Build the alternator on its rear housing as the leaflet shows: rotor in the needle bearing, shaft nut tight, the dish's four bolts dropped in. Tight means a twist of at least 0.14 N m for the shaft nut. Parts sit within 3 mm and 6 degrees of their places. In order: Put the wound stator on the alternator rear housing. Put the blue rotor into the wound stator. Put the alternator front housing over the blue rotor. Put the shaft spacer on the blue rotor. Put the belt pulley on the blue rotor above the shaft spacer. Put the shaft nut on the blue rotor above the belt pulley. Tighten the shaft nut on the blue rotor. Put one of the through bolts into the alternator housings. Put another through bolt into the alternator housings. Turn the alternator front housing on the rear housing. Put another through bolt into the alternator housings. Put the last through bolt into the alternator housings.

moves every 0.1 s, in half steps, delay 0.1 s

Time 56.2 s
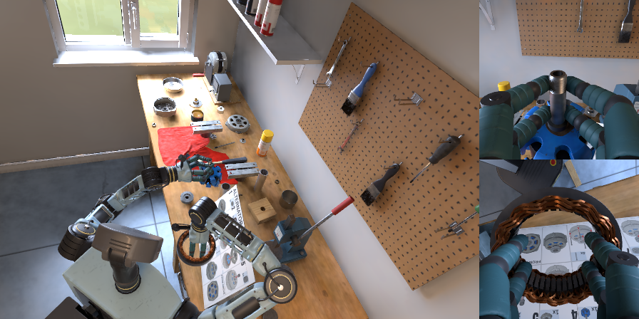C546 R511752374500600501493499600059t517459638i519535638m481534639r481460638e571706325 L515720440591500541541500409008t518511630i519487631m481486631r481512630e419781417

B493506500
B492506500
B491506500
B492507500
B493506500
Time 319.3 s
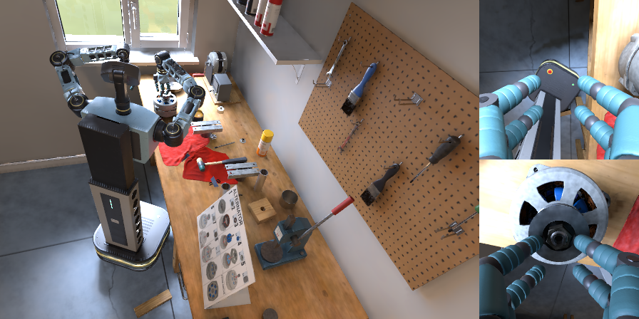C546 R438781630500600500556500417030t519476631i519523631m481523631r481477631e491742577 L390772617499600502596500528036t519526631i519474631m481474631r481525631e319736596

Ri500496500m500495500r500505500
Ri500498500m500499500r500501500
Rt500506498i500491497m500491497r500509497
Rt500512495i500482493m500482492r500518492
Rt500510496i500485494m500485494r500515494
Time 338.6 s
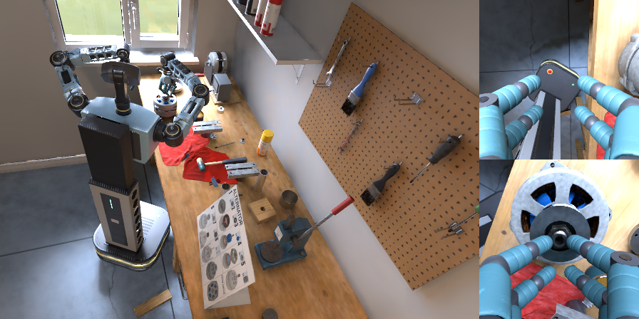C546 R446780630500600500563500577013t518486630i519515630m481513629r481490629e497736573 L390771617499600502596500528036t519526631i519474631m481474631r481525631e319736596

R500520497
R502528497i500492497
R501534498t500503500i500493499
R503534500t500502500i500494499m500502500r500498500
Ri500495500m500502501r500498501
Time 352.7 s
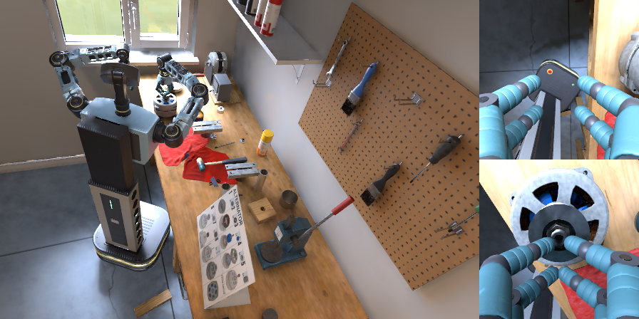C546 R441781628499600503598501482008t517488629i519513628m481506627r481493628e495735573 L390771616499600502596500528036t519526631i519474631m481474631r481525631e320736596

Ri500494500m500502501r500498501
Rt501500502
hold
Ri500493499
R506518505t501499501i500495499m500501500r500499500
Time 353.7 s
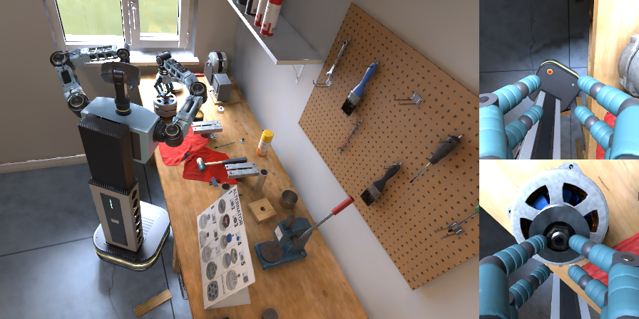C546 R441781629500600500596500471024t519479631i519519631m481519630r481480631e493734574 L390772618499600502596501528036t519526631i519474631m481474631r481525631e320736596

R518498493502384501500i500503500e514510498
R520502497500382500500e510512500
R519502505500382500500i500499500e506514502
R518504509500382500500i500499500e502512504
R514502508500402500500
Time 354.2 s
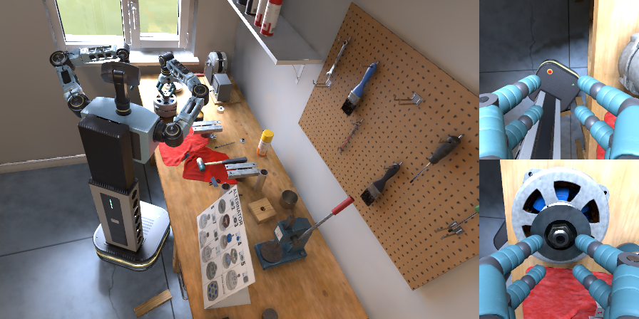C546 R444780629500600500586500551031t519477631i519524631m481523631r481477631e496736573 L390771617499600502596500528036t519526631i519474631m481474631r481525631e319736596

R510502503500438500500
hold
hold
hold
hold
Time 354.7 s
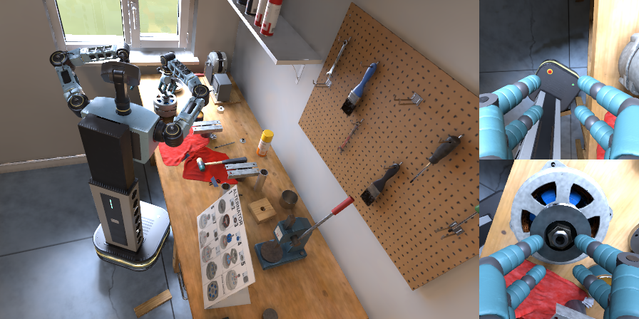C546 R446781630500600500563500578030t519477631i519523631m481523631r481477631e497737573 L390771617499600502596500528036t519526631i519474631m481474631r481525631e319736596

Rt500505500i500495500m500496500r500505500
R500500497
Ri500495500
Rt500505500i500495500m500496500r500505500
R500498497t500501500i500499500m500500501r500501500
Rt500505499i500491497m500493498r500508498
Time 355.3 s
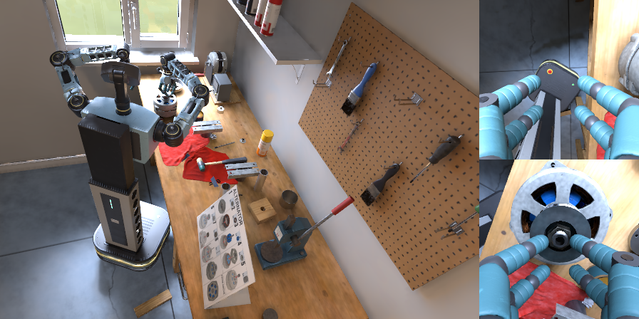C546 R446781630500600500563500577019t519483631i519518631m481518631r481483631e497737573 L390771617499600502596500528036t519526631i519474631m481474631r481525631e319736596

hold
R500500497t500505498i500490497m500492497r500508497
Rt500505498i500491497m500493498r500506498
Rt500505498i500490497m500494498r500506498
Rt500506498i500489496m500494498r500505498
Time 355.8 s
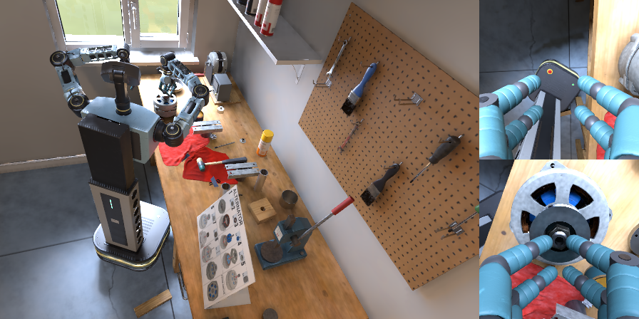C546 R446781630500600500563500577012t519486630i519515630m481510628r481491628e497737573 L390771617499600502596500528036t519526631i519474631m481474631r481525631e319736596

R500508497m500496499
R500518497t500504499i500490497m500499500r500501500
R500526497t500503500i500492498m500501501r500499501
R500532497t500502500i500494499m500502501r500498501
R501532498i500495499m500503501r500497501
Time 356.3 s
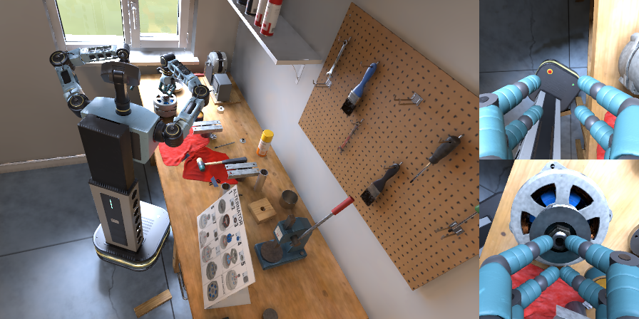C546 R446781630499600501563500577010t519487630i519513629m481508628r481493628e497738573 L390771617499600502596500528036t519526631i519474631m481474631r481525631e319736596

R501532498t500501500i500497500m500504501r500496501
Rt500500501
Rt500501500i500495500m500501500r500499500
Rt500504499i500491499m500496499r500504499
Rt500505498i500489498m500493497r500507497
R498530496494526498500t500506498i500487497m500492497r500509497
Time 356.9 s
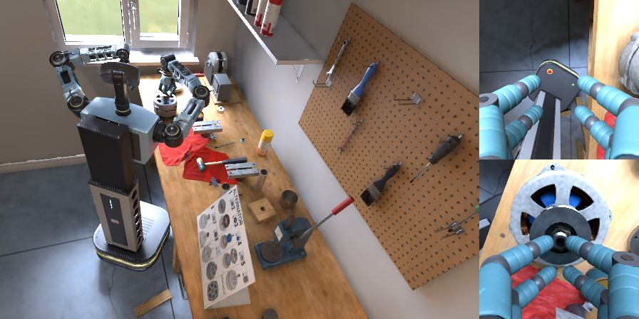C546 R446781630499600503563499577010t519487629i519514628m481511629r481490629e498738573 L390771617499600502596500528036t519526631i519474631m481474631r481525631e319736596

R492530491494574498500
R484530488493618499500e493500502
R479530488493644499500r500504498e486494505
R478528493493656499500e479494507
R477530497493658499500e475496509
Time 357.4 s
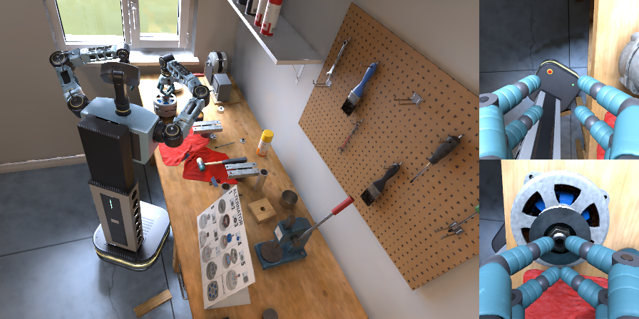C546 R444781629499600503593500536010t518488629i519514628m481507628r481495628e497737573 L390771617499600502596500528036t519526631i519474631m481474631r481525631e319736596

R480530500492634501500e478500508
R487530500492586501500
hold
hold
R501530498
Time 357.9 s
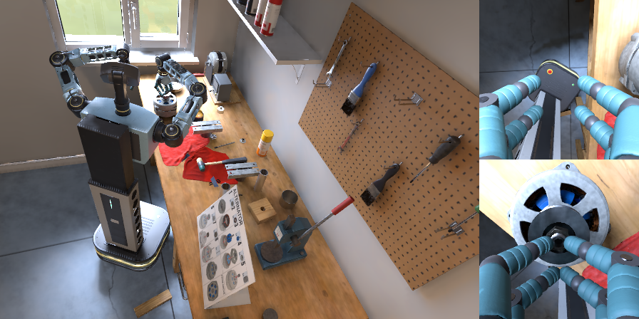C546 R440781628500600502591501458009t518487629i519513628m481507628r481494628e494734574 L390771617499600502596500528036t519526631i519474631m481474631r481525631e320736596

R501530498494502501500
hold
R501528498t500507499m500495498
R501516498t500503500i500494500m500500499r500499500
R501502498t500495501i500504502m500510502r500489502
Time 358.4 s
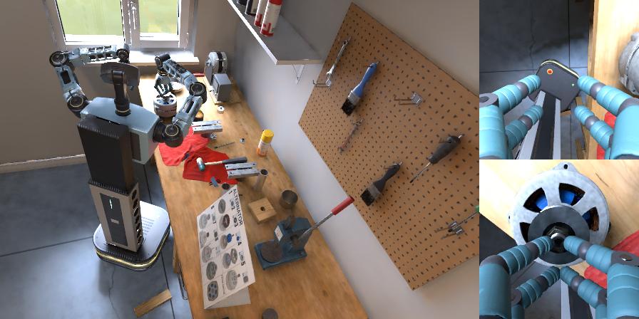C546 R440781628500600503590501457009t518487629i519512628m481507628r481494628e493734574 L390771617499600502596500528036t519526631i519474631m481474631r481525631e319736596

R501486498t501489502i500512503m500517503r500482503
R502468497t501488502i500514503m500516503r500483503
R502444494t501489502i500515503r500488502
R502432494t500496501i500507501
R501446493i500502500
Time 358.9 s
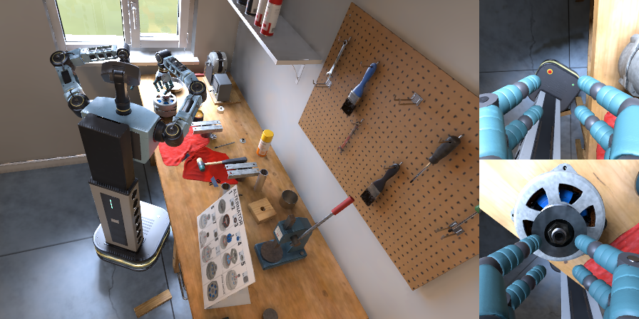C546 R440776629500600500590500456035t519474631i519525631m481523630r481477631e492733573 L390771618499600502596500528036t519526631i519474631m481474631r481525631e319736596

Rt500501500i500499500
R501490498
hold
hold
hold
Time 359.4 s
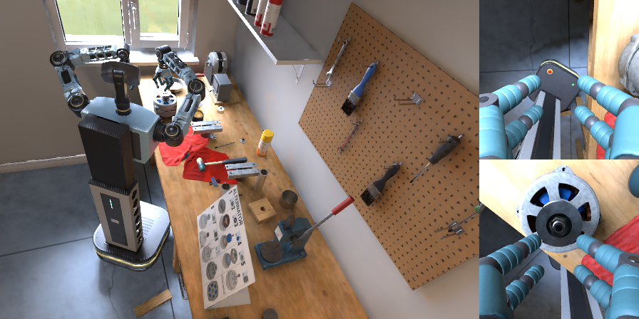C546 R440771629500600500590500456034t519475631i519525631m481524631r481475631e491730573 L390771617499600502596500528036t519526631i519474631m481474631r481525631e319736596

hold
hold
R502502497
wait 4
R502494497e497492500 L501494498e502494501
R502482497e497480500 L501482498e502484501
